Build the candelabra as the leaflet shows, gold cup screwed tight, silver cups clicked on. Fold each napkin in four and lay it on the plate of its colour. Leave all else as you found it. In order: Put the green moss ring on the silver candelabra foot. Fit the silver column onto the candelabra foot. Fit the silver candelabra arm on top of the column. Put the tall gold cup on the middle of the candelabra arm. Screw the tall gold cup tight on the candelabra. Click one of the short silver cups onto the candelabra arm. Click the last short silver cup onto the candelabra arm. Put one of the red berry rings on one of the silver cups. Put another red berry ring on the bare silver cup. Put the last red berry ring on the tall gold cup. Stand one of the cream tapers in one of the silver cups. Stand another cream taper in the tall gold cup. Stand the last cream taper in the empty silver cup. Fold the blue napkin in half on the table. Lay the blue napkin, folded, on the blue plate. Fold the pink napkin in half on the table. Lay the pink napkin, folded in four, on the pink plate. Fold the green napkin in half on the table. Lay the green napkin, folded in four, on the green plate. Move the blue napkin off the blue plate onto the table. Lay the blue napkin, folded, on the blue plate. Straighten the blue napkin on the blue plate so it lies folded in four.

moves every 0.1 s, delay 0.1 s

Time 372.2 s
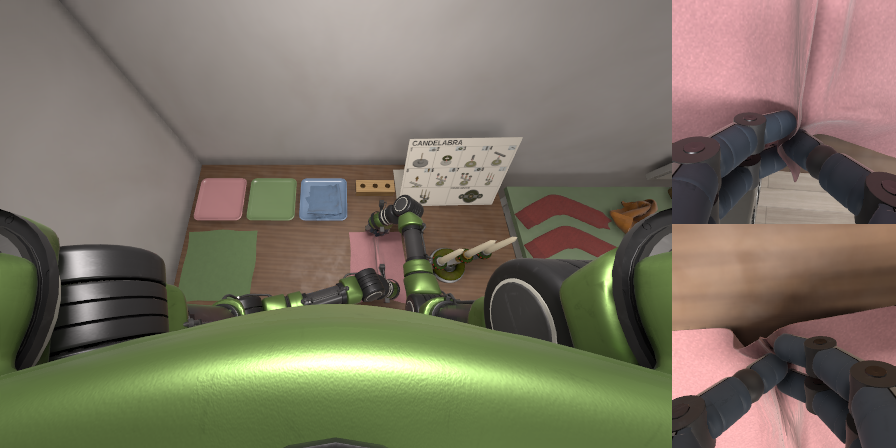C568 R541737337502600500600498501000t500493645i512503647m488502647e556654255 L541737277499600500600501501000t500508645i512498646m488497646e447654250 E500569

L498495498
R498496500
hold
hold
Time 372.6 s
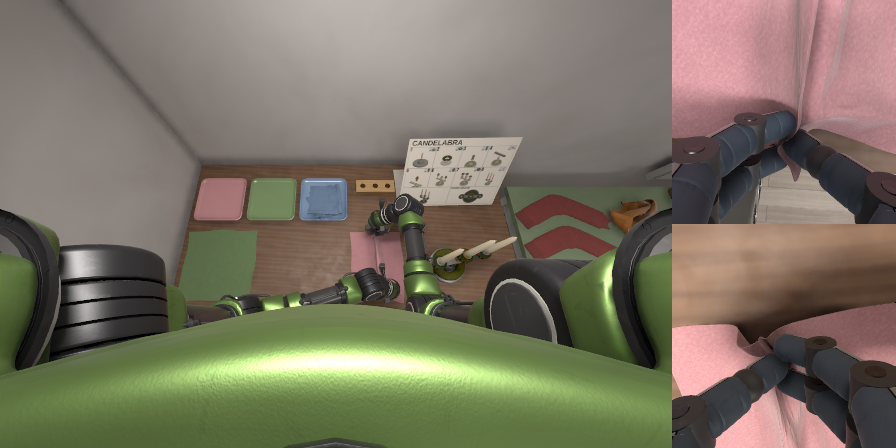C568 R541735337502600500600498501000t500493645i512503647m488502647e557654254 L541734277499600500600501501000t500508645i512498646m488497646e446654250 E500569

hold
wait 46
R499495501 L498496499
R497491501 L497491499
R495482500 L495483498
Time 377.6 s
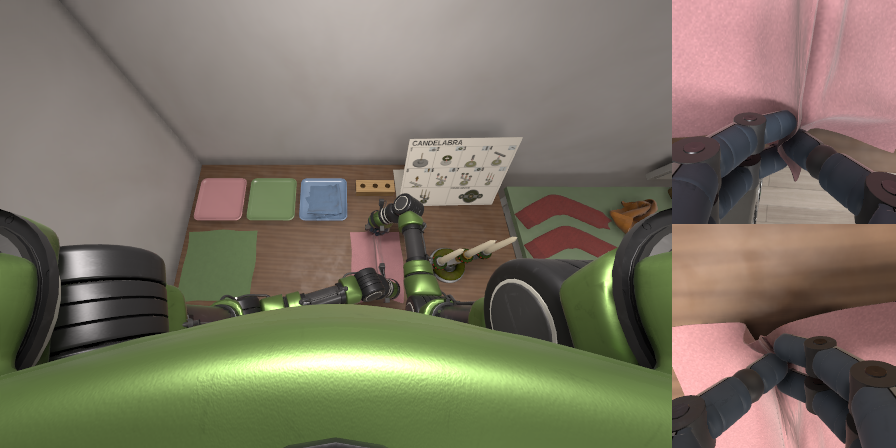C568 R541734337502600500600498501000t500493645i512503647m488502647e556654254 L541734277499600500600502501000t500508645i512498646m488497646e446654250 E500569

R492474500 L492475498500501500500
R489466500 L488467498
R487462501500501500500 L484463499500501501500
R484462501500503501500 L479462500501502501500
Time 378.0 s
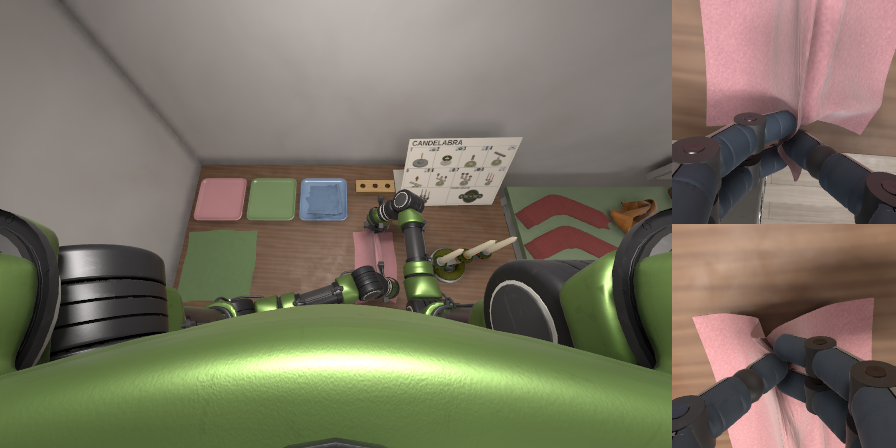C568 R538726337502600500600498501000t500493645i512503647m488502647e556654253 L538726277499600500600501501000t500508645i512498646m488497646e442654248 E500569

R482465502501504501500 L473466500501503502500
R480471502502506501500 L467471501501505502500
R478476503502508502500 L463478502501506502500
R478482503502509502500 L459483503502507502500
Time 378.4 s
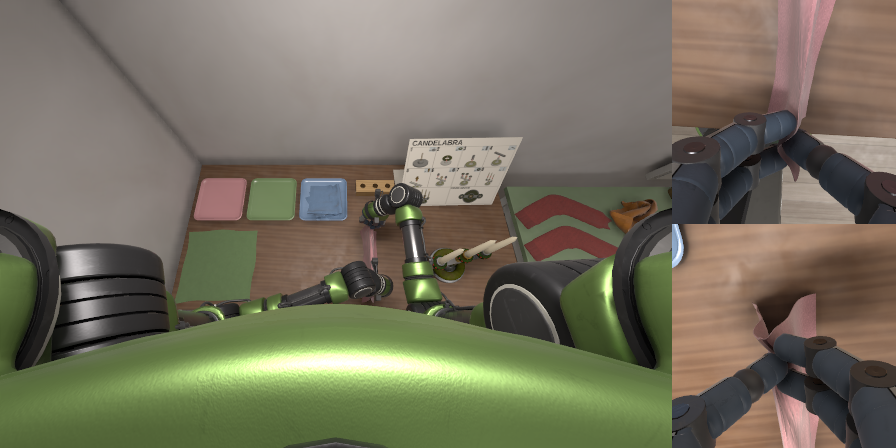C568 R533715338501600501600499496000t500493645i512503647m488502647e557654251 L530715277497600501600503497000t500508645i512498646m488497646e435653245 E500569

R477485504502510503500 L457486504502507503500
R477487503502510503500 L456488504502508503500
R477488503502510503500 L456490505502508503500
R478489503502510503500 L456490505502508503500
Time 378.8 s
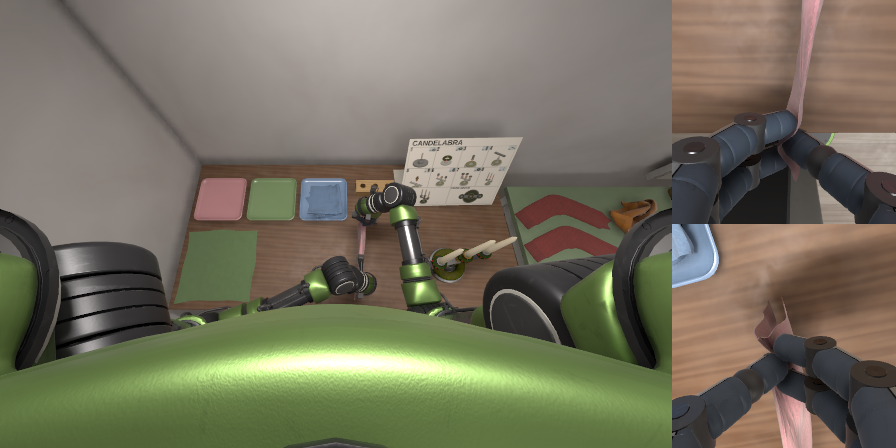C568 R526711339499600503599502486000t500494645i512503647m488502647e557654249 L518711279496600503599505490000t500508645i512498646m488497646e426651240 E500569

R478490503503510503500 L456490506502507503500
R478491502503510503500 L456491506502507503500
R478491502502511503500 L456492507502508504500
R478493503502511504500 L456494508502508504500
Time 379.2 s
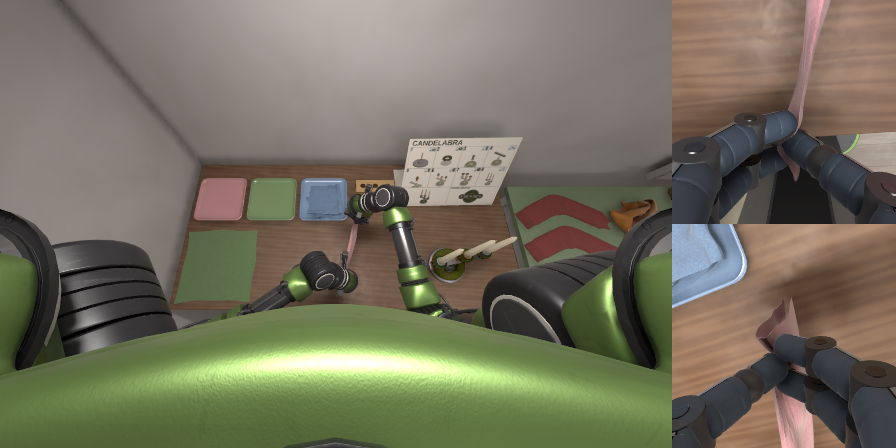C568 R518708340496600505596506474000t500494645i512503647m488501647e558654248 L502708281493600506598508481000t500508645i512499646m488497646e420648231 E500569

R479495503502511504500 L457496509502508504500
R479498504502511504500 L457498510502508504500
R480499504502511504500 L457500512502508504500
R480501504502511504500 L457501513502508504500
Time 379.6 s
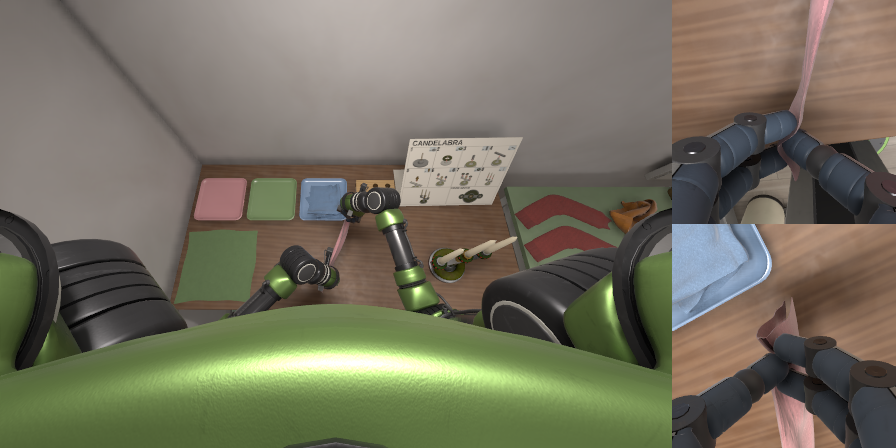C568 R511706341492599508592510462000t500494645i512503647m488501646e558653248 L488706285490599509595512473000t500508645i512499646m488497646e419645221 E500569

R480502504502511504500 L458502514502508504500
R480502503502511504500 L458502514502508505500
R480502503502511504500 L458503514502508505500
R480502503502511505500 L458503515502508505500
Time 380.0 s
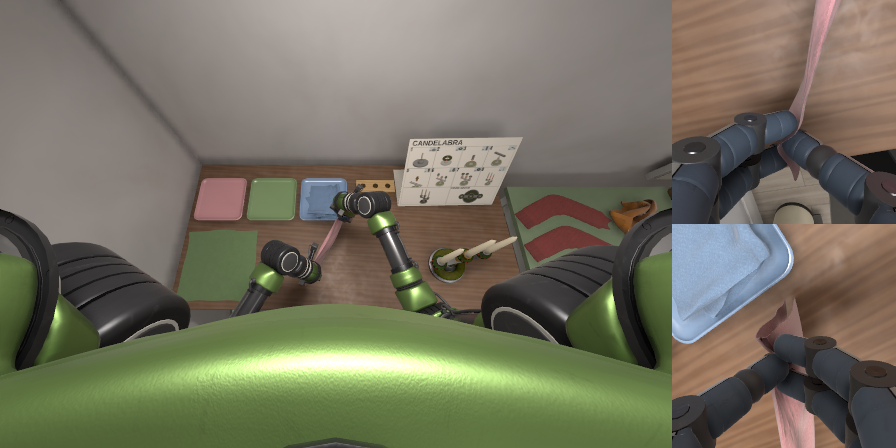C568 R504707342489599510586514451000t500494644i512503647m488501646e559654248 L474707290487598513592517465000t500508645i512499646m488497646e426643212 E500569

R479502503502511505500 L458503515502508505500
R479502503502511505500 L459502516502507505500i500525485
R479502502502511505500 L460502516502507505500
R480502502502511505500 L462502515501507505500
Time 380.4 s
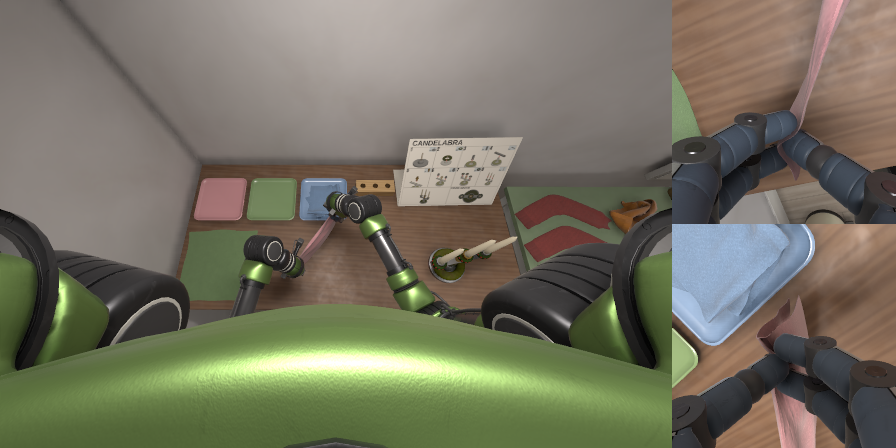C568 R497708343486598514579520441000t500494644i512503647m488501646e559654249 L461708295484597516588522458000t500508645i512499646m488497646e438644209 E500569

R482502501501509504500 L466502513501506504500
R487502501501507503500 L474501510501505504500
R491501500501505502500 L482501506
R495500500 L490500503500502502500
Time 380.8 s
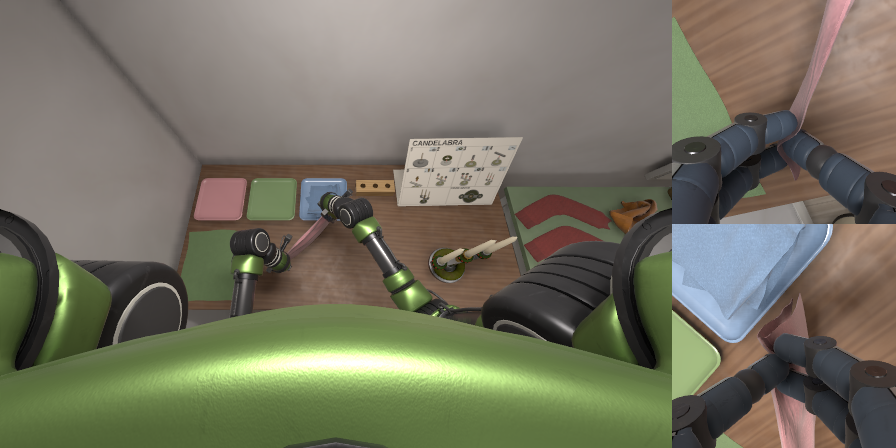C568 R492709344483597516572523435000t500494644i512503647m488501646e559654249 L451709299481597518584525453000t500508645i512499646m488497646e446645211 E500569

hold
hold
hold
hold
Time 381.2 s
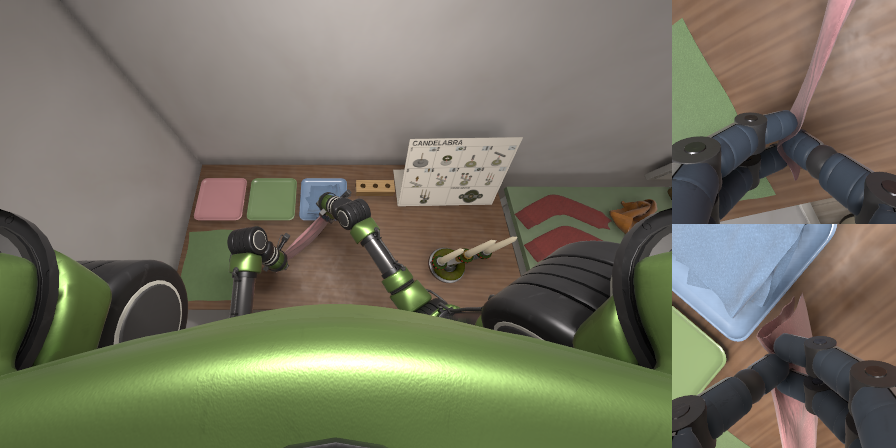C568 R490709344483597517570524433000t500494644i512503647m488501646e559654250 L448709300480596519583527451000t500508645i512499646m488497646e448646212 E500569

hold
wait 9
R503501498 L502501498
R504502497 L503503496
R507505494 L506505493
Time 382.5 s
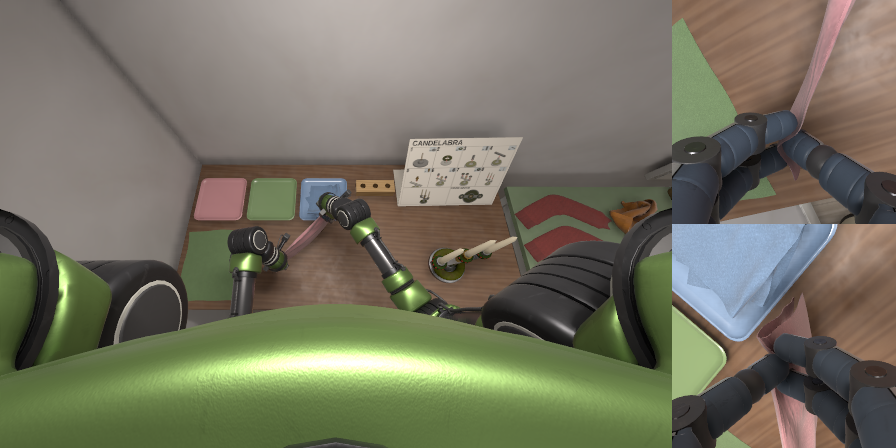C568 R490709344483597517570524433000t500494644i512503647m488501646e559654250 L448709300480596519583527451000t500508645i512499646m488497646e448646212 E500569

R509508492 L508508491
R512511489 L511510488
R514513487 L513512486
R515514485 L514514485
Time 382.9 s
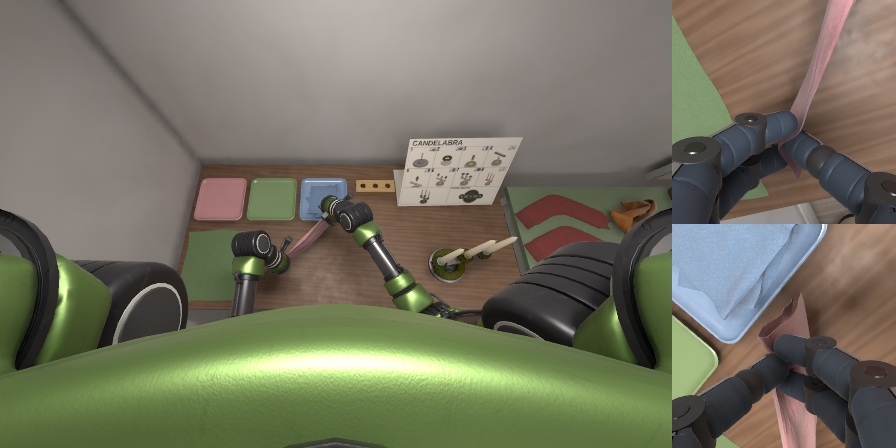C568 R493711342483597517570524433000t500494644i512503647m488501646e560653247 L450711298480596519583527451000t500508645i512499646m488497646e446645210 E500569

R515514486 L514514485
R515515486 L514515485500501500500
R515515486 L514515485
R514516486 L513516485500502500500
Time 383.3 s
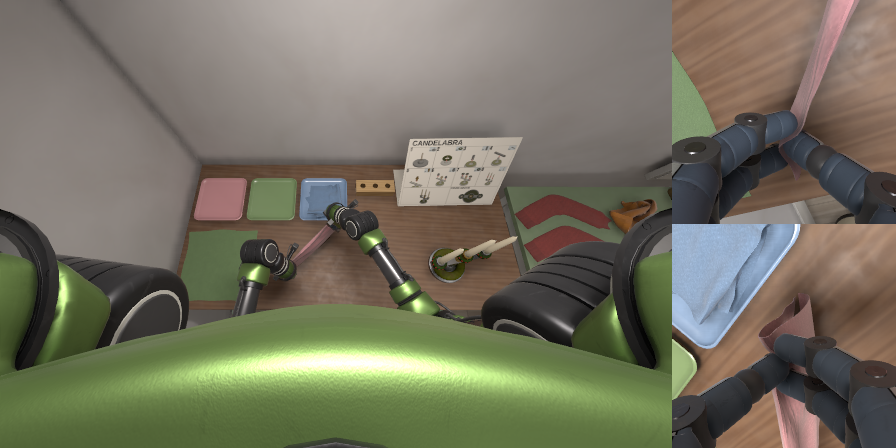C568 R497716337483597517570524433000t500494644i512503647m488501646e563653243 L455716294480596519583527451000t500508645i512499646m488497646e441643208 E500569

R514516486 L513516485500502500500
R514516487 L513516485500502500500
R514516487 L514516485499502500500
R514516487 L514516485499502500500
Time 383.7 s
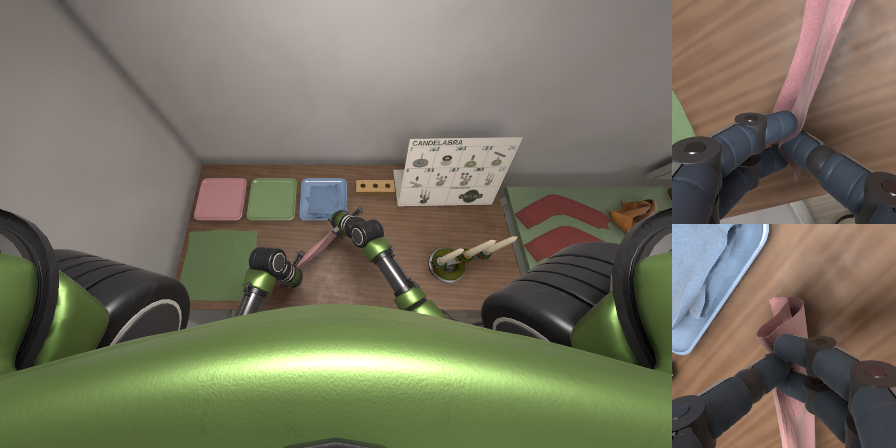C568 R502721333483597517570524433000t500494644i512503647m488501646e565652238 L459721289480596519582527449000t500508645i512499646m488497646e435642207 E500569

R514517487 L513517485499503500500
R514517487 L513516485
R514516487 L513516485500503500500
R514516487 L513516485
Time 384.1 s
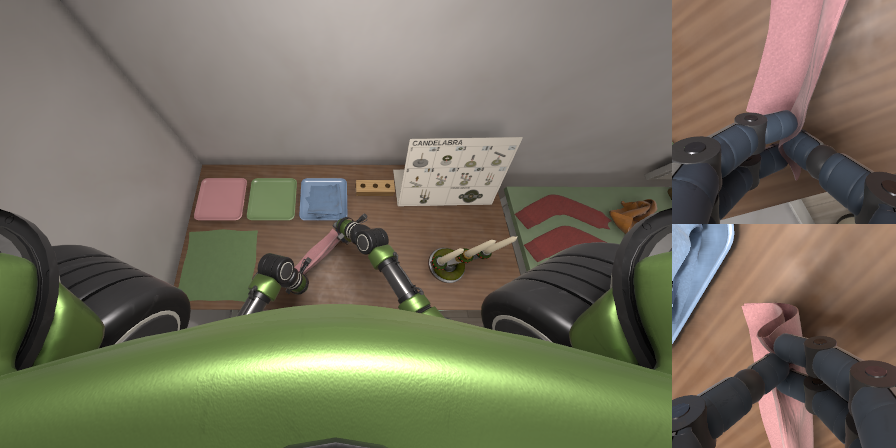C568 R506726329483597517570524433000t500494644i512503647m488501646e566651235 L463726285480596519580527446000t500508645i512499646m488497646e429642208 E500569

R514516487 L513517485499502500500
R514516487 L513516486499502500500
R514516487 L513516486499502500500
R514516487 L513516485499502500500
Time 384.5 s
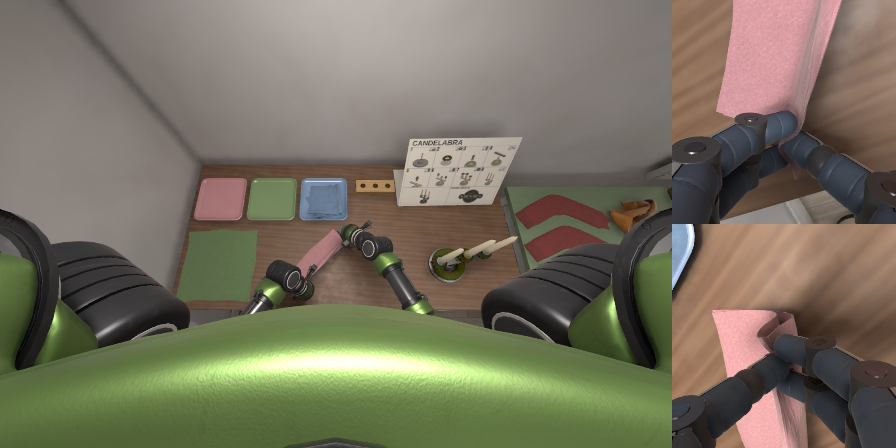C568 R510732325483597517570524433000t500494644i512503647m488501646e567651231 L468732281480596519578528444000t500508645i512499646m488497646e423642212 E500569

R513516487 L513517485499502500500
R513516487 L513517485499503500500
R513516487 L513516485
R513515488 L512515486499502500500
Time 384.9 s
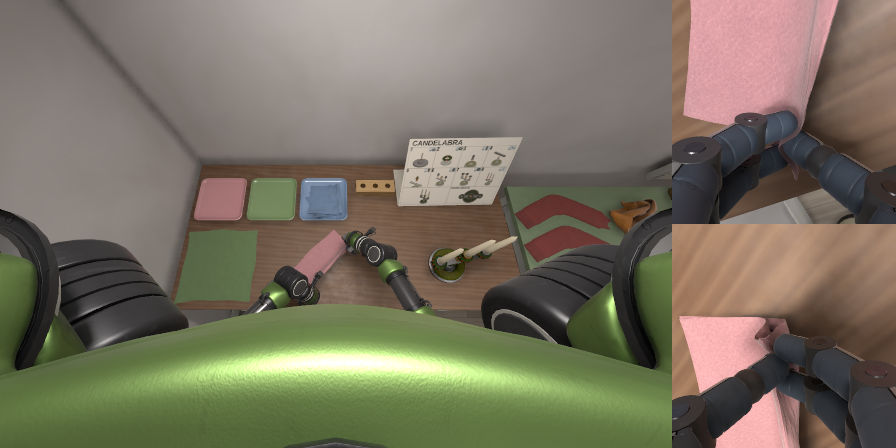C568 R514737321483597517570524433000t500494644i512503647m488501646e567650228 L472737277480596519577528442000t500508645i512499646m488497647e418643218 E500569

R512513490 L511513487499502500500
R509510492 L508510490
R506507494 L506507492
R504504497 L503504495
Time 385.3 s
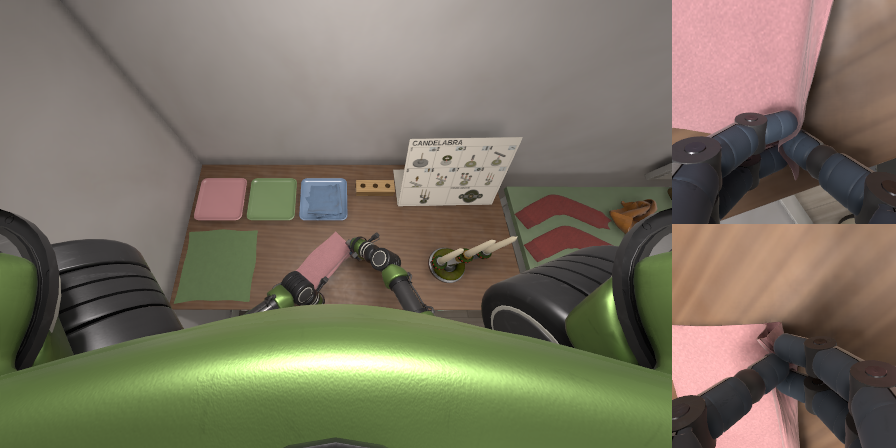C568 R518741317483597517570524433000t500494644i512503647m488501646e567649226 L476741274480596519575528440000t500508645i512499646m488497647e415644223 E500569

hold
L500501498500500500500
hold
hold
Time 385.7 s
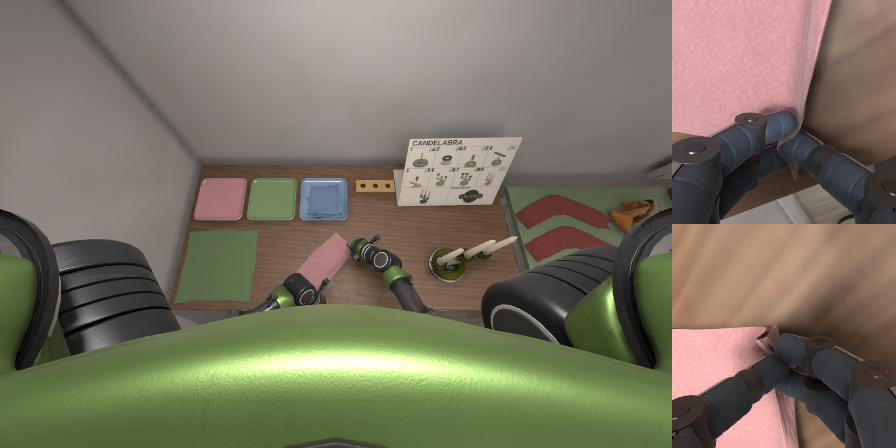C568 R519742317483597517570524433000t500494644i512503647m488501646e567649226 L477742273480596519575527440000t500508645i512499646m488497647e415644225 E500569

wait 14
Rt500527482i500477486m500478486 L500500498t500472482i500522487m500523487
R501499499t500511492i500493494m500494494 L501500497t500487492i500506495m500507494
R502499498t500490500i500513499m500514499 L502500496t500508499i500486499m500488499
R503499497t500480501i500521500m500521500 L503500496t500518501i500479500m500479500
R504500497t500477503i500522501m500523501 L503500495t500521502i500476501m500478501
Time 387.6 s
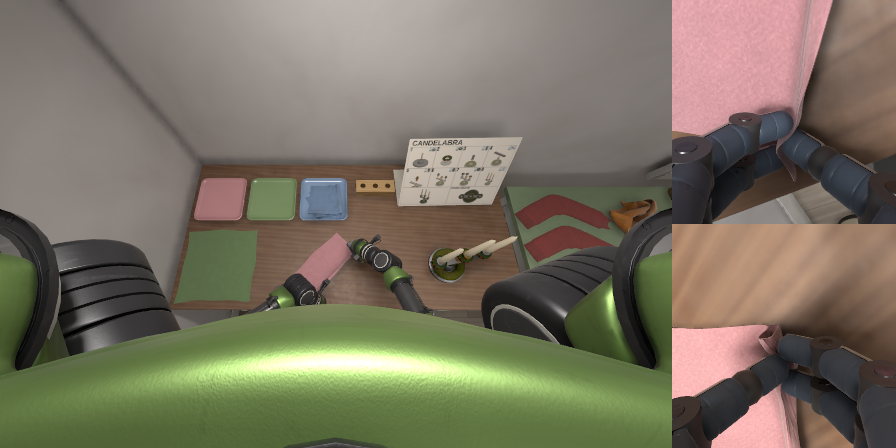C568 R519742316483597517570524433000t500494643i512505646m488504645e567649225 L477742273480596519575528440000t500508644i512496645m488495645e415644225 E500569

R503500497t500485502i500514501m500516501 L504499496t500514502i500484501m500485501
R503500497t500495500i500505500m500507500 L504499496t500505500i500493500m500494500
R503499497m500501500 L504499497i500499500m500499500
R504499496t500501500 L504500497t500499500m500501500
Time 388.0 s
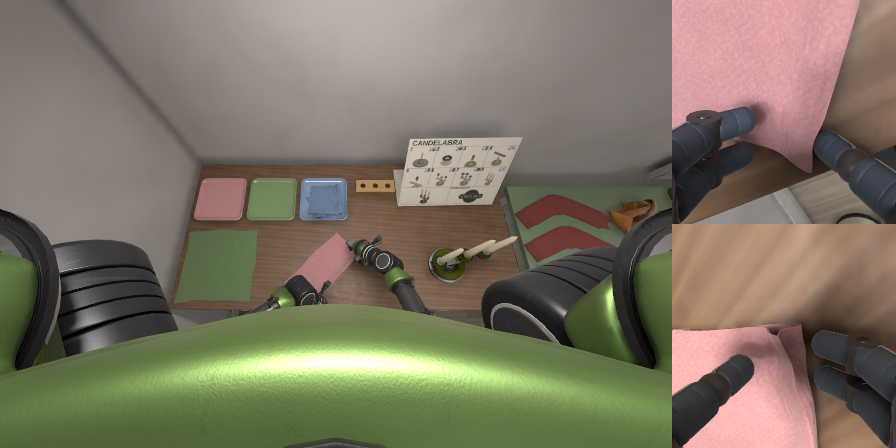C568 R520742315483597517570524433035t500473645i512525647m488525646e567649224 L478742271480596519575528440035t500526645i512475646m488475646e413644227 E500569

R503499496 L503500497
R503500496 L503500497
L502500497
hold
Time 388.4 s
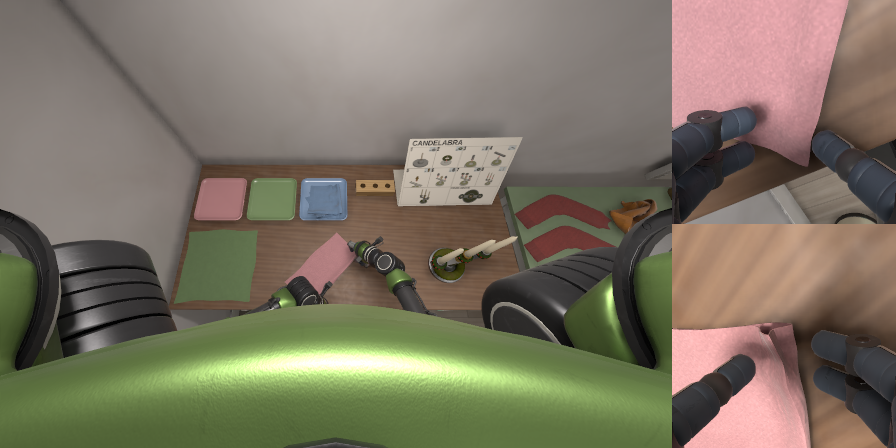C568 R521742314483597517570524433034t500474645i512525646m488525646e567648223 L479742270480596519575528440033t500526645i512475646m488475646e413645228 E500569

R501500499
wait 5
L501500500
R501501501
hold
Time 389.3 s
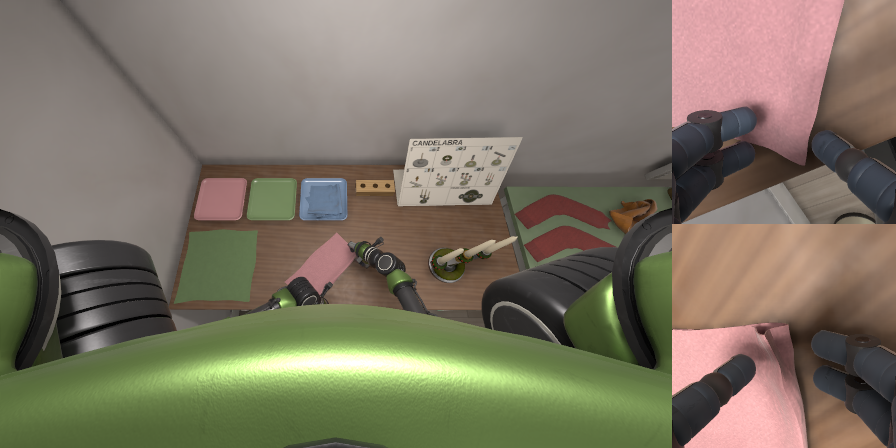C568 R522742314483597517570524433034t500474645i512525646m488525646e567648222 L479742270480596519575527440033t500526646i512475646m488476646e413645228 E500569

hold
R500500500
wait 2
R502498498t500498500i500502500m500502500 L502498498t500503500i500497500m500497500
R503495496499500500500 L504494496
R503488496498500498500t500498500i500502500 L504486496497500498500
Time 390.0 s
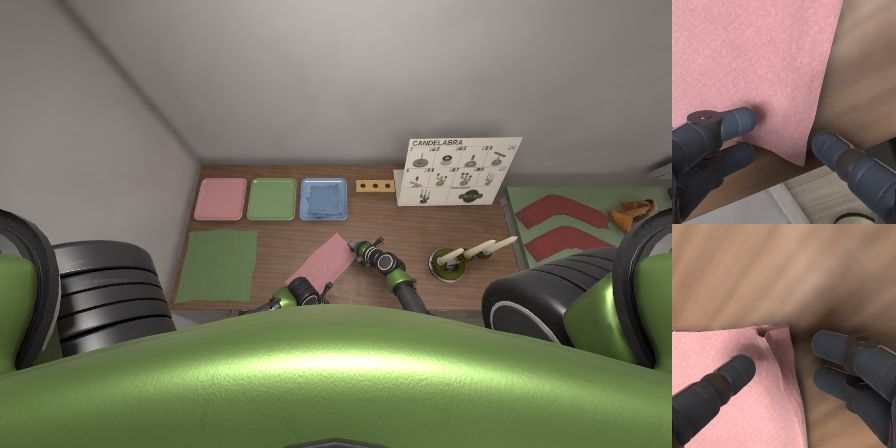C568 R522742314483597517570524433034t500474645i512525646m488525646e566648222 L480742270480596519575527440034t500526646i512475646m488475646e413645229 E500569

R502481496496500496500 L503477498495500495500
R500474496494500494500 L499470504493500492500
R499470494493500493500 L494467509492499491500
R496474491494496493500 L491474512494493493500
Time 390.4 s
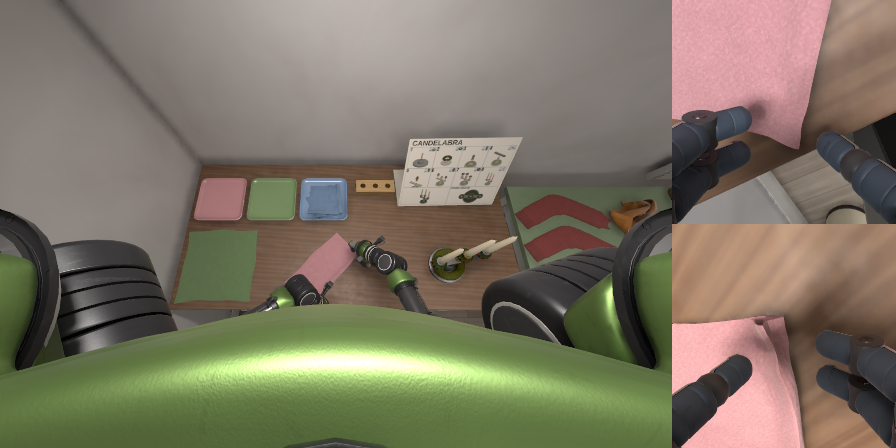C568 R523738313485598514571521433037t500472645i512527647m488527646e568647220 L481737269483597516576523439039t500529646i512473646m488473646e412644225 E500569

R494481489496492494500 L491483515496487495500
R493489490498486495500 L487492519497482496500
R493494492499482496500 L483495524498480497500
R492498491500480497500 L481496528499479497500
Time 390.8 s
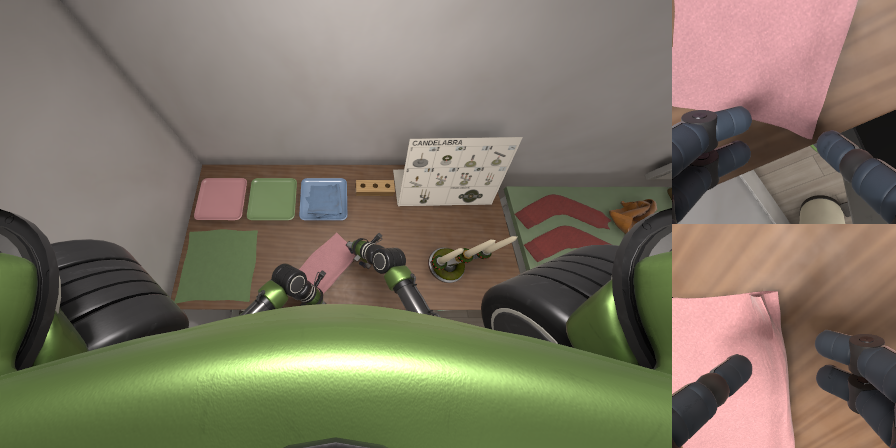C568 R522731310492599508576511435038t500472645i512527647m488527646e571647220 L478730273491599508582513445039t500529646i512473646m488473646e420642214 E500569

R491499490500479498500 L480496530499479497500
R490499488500479498500 L479497530499479497500
R489499487500479498500 L479497530499479497500
R488499486500479497500 L480497529499479497500
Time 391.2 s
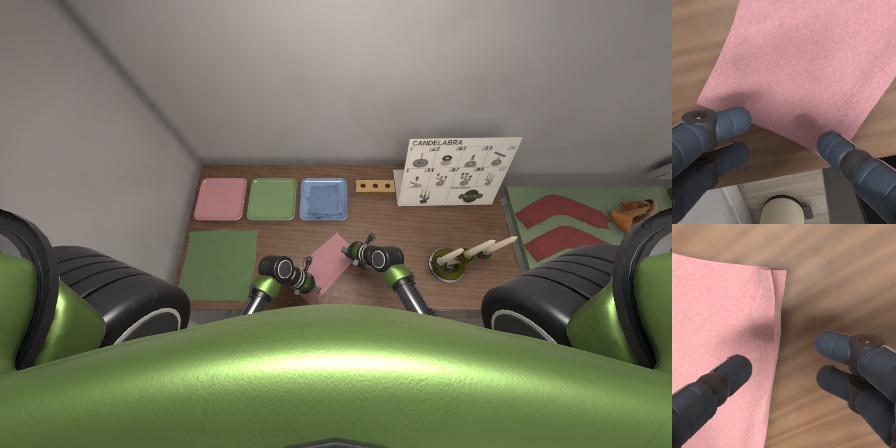C568 R519730306495600507590508456038t500472645i512527647m488527646e571647221 L471728283494600504595507468039t500529646i512473646m488473646e433643209 E500569

R488499486500478497500 L483497527499479498500
R487499486500478498500 L486498525499479498500
R488499486500478498500 L490498525499478498500
R488500486500479498500 L493499528498478498500
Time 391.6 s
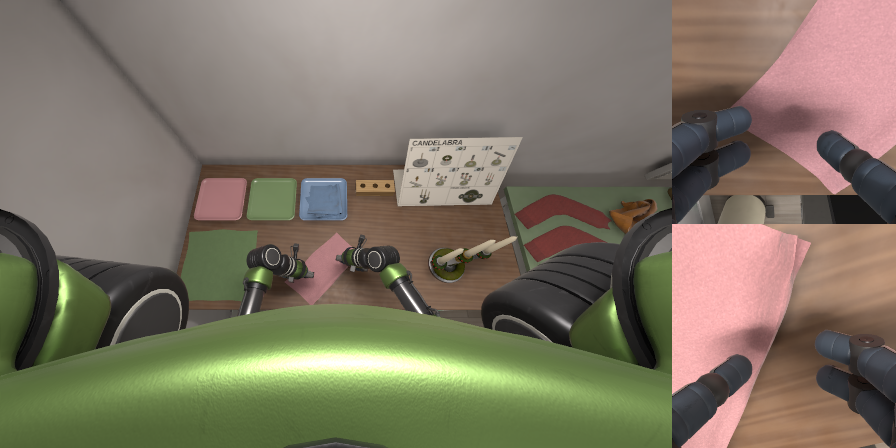C568 R515729302496600506597505477038t500472645i512527647m488527646e573647223 L465727291496600502599504489039t500529646i512473646m488473646e443645211 E500569

R488500486501479497500 L497500531498479499500
R487500486501479497500 L504501535498479500500
R487499486500478497500 L510502535498479500500
R488499486500479498500 L514503534498479501500
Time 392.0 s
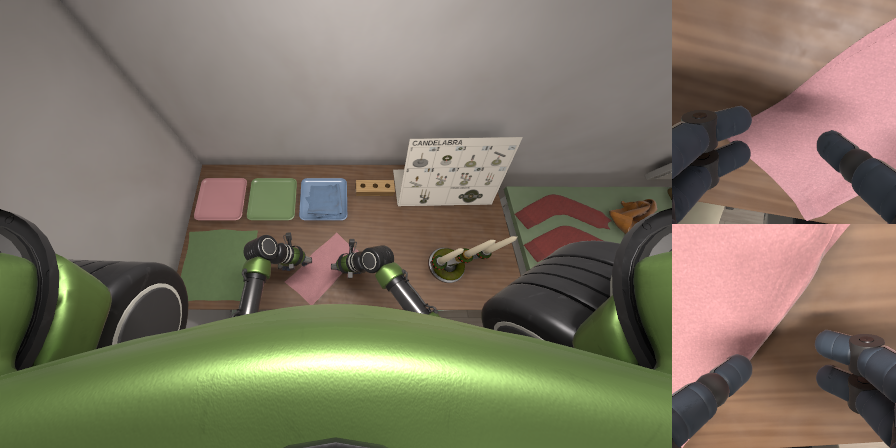C568 R511729297498600506600502504038t500472645i512527647m488527646e574648226 L463727301498600498599502516039t500529646i512473646m488473646e446648217 E500569

R488499485500479498500 L517503532498479501500
R488499484500479498500 L517503529498480500500
R488499485500479497500 L516503525498482500500
R489499487500480497500 L512502518499487500500
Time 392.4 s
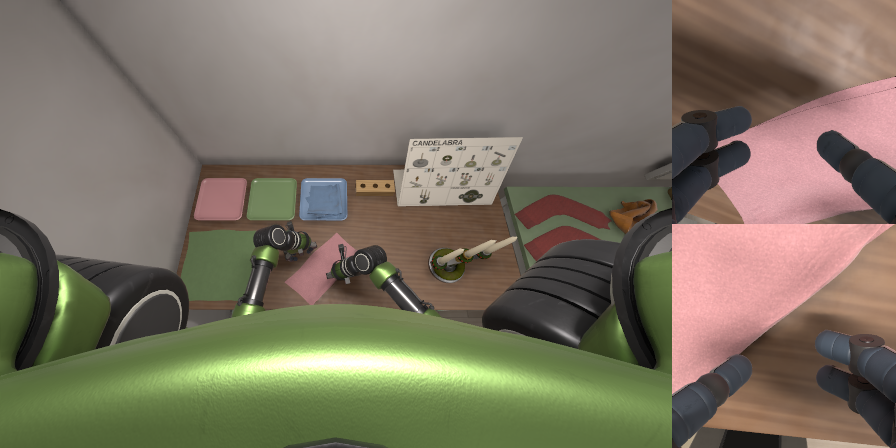C568 R507729292499600506596499528038t500472645i512527647m488527646e576649229 L468729312498600495592504539039t500529646i512473646m488473646e444650225 E500569

R490500488500482498500 L509501512500491500500
R493500490500486499500 L505500506500495500500
R495500493500491499500
R496501497500495500500 L502501500
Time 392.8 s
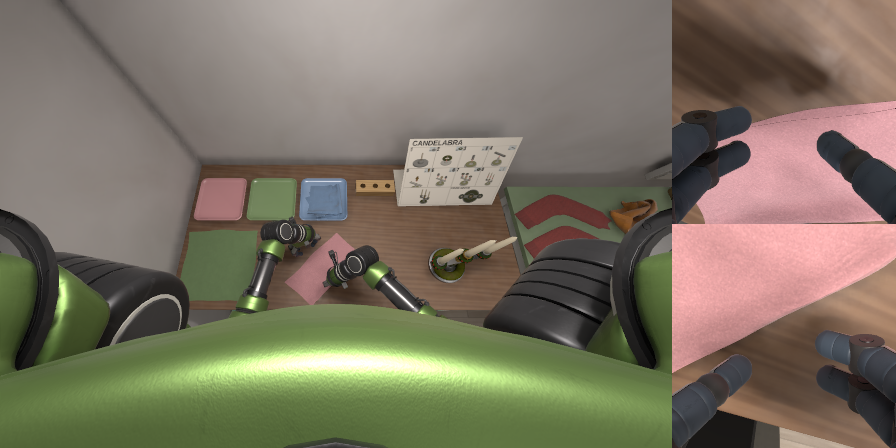C568 R504729288501600507588496547038t500472645i512527647m488527646e576649232 L471729317499600493587505550039t500529646i512473646m488473646e443651230 E500569

R496503500 L502503497499500499500
R495506503501499501500 L504506495498500499500
R492509506503500501500 L507510492498500499500
R490512509504500502500 L510513490497500498500
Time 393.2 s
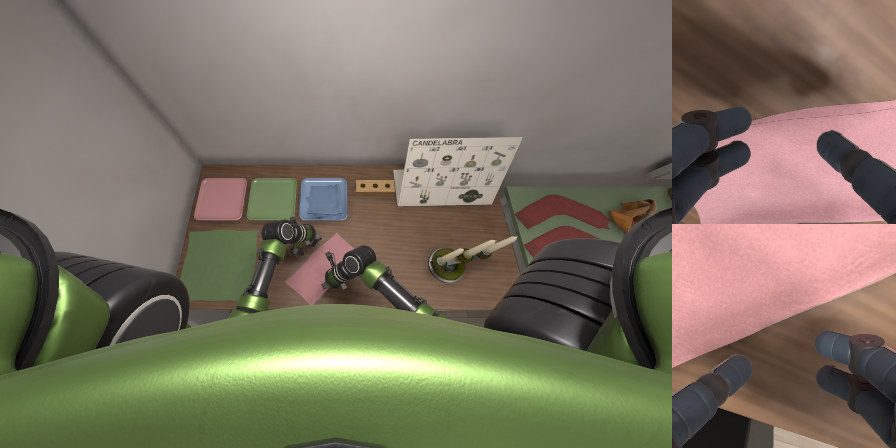C568 R503730288501600507586496551038t500472645i512527647m488527646e575650234 L472730317499600492586505550039t500529646i512473646m488473646e443651230 E500569

R489515511504500502500 L511515488496500498500
R489517511504500502500 L511517488496500498500
R490519510503500502500 L510519489497500498500
R492519507 L508519492
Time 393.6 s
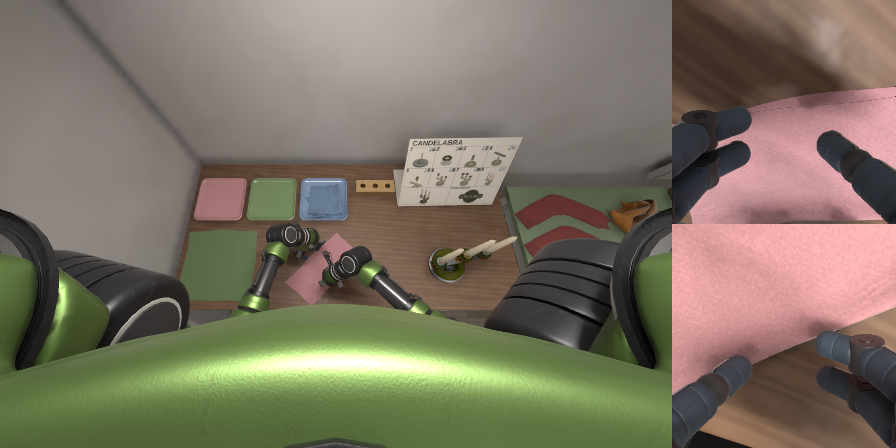C568 R500734291499599511586495551038t500472645i512527647m488527646e573651236 L475734314501599489586505550039t500529646i512473646m488473646e442652231 E500569

R494518505 L506518493
R496514503 L504514496
R498510502 L503509497
L502505498
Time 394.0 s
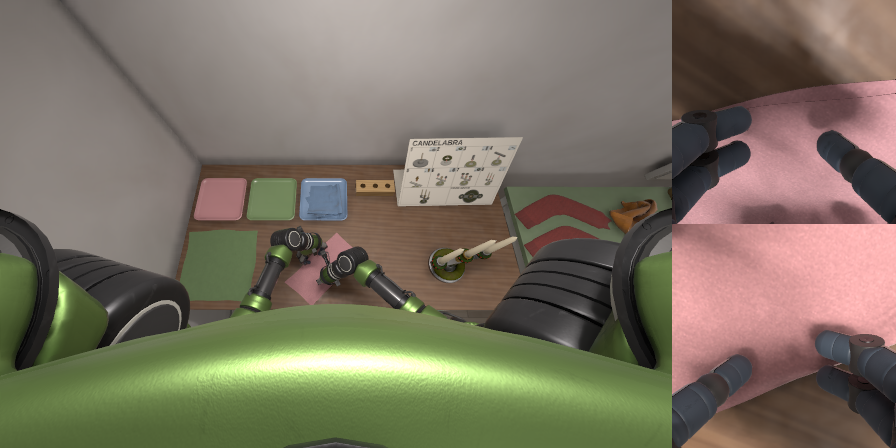C568 R497741293498599513586496551038t500472645i512527647m488527646e570652239 L478741311502599487586505550039t500529646i512473646m488473646e442652232 E500569

hold
hold
hold
R500501499
L500501499
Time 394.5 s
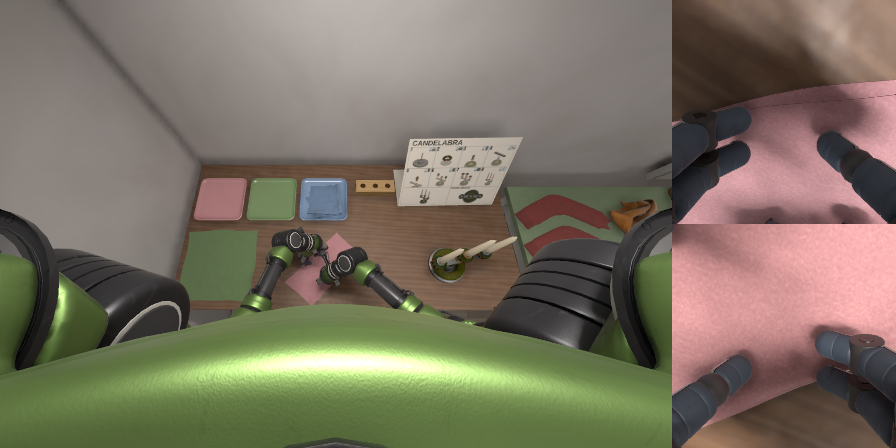C568 R496742294497599513586496551038t500472645i512527647m488527646e569652240 L478742311502599487586505550039t500529646i512473646m488473646e442652233 E500569

R501502498 L501502499
R502503498 L502503498
R502505497 L502504498
R502506498 L502505497
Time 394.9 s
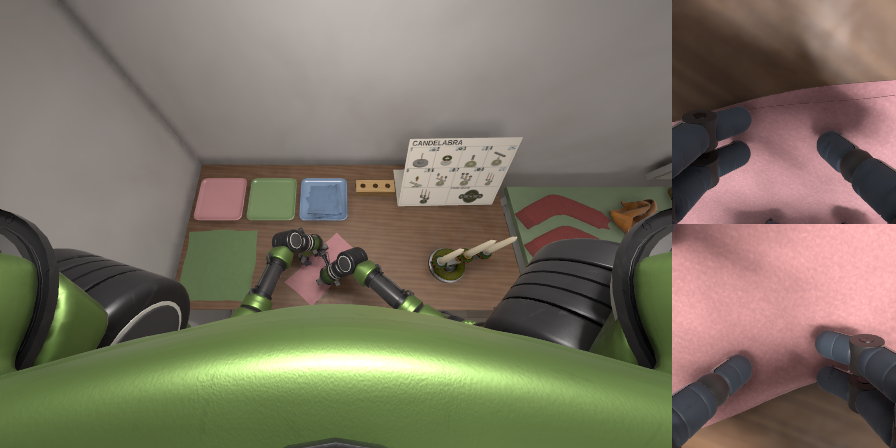C568 R497743294497599513586496551038t500472645i512527647m488527646e570652240 L479743311502599487586505550039t500529646i512473646m488473646e442652233 E500569

R501506498 L501506498
R501505499 L501505499
R501504499 L501504499
L500503499
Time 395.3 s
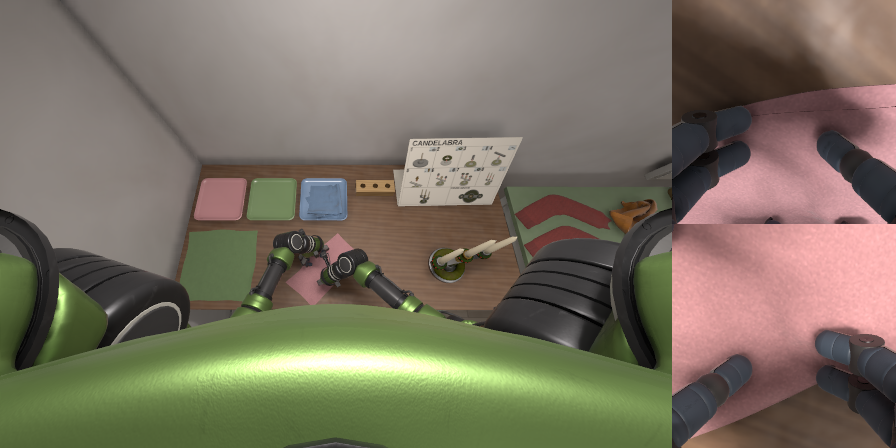C568 R497745293497599513586496551038t500472645i512527647m488527646e569652240 L479745310502599487586505550039t500529646i512473646m488473646e442652233 E500569

hold
hold
Rt500499500
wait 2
Rt500504500i500495500m500496500 Lt500496500i500504500m500505500
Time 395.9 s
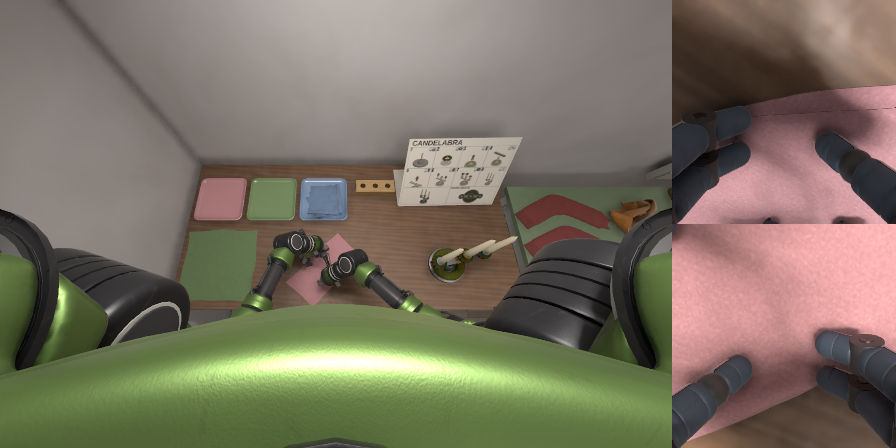C568 R497745293497599513586496551037t500472645i512527647m488527646e569652240 L479745311503599487586504550038t500528645i512473646m488473646e442652234 E500569

hold
Ri500495500 Li500504500
Rt500504500i500495500m500496500 Lt500496500i500504500m500505500
Rt500504500i500495500m500496500 Li500504500m500504500
